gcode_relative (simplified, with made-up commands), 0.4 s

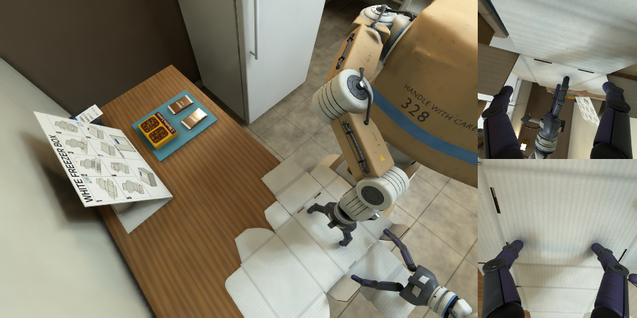R 422 -15 837, 9 0 -100, 5 100 0, 114, tips 0 -65 146, 0 65 146. L 404 119 867, -4 -81 -59, 97 10 -21, 126, tips 0 82 142, 0 -81 142. Base. Camera 667 -76 1574, -25 -38 -89, -73 67 -8

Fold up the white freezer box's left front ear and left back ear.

T1 G91 G1 X-0.5 Y-0.1 Z0.1 A0.0 B0.0 C0.0 S112.0
T2 G91 G1 X-3.3 Y-0.9 Z-0.6 A-0.1 B0.1 C-0.5 S126.1
T2 M100 (thumb) 0.0 2.4 -2.3
T2 M100 (index) 0.0 -1.5 -0.8
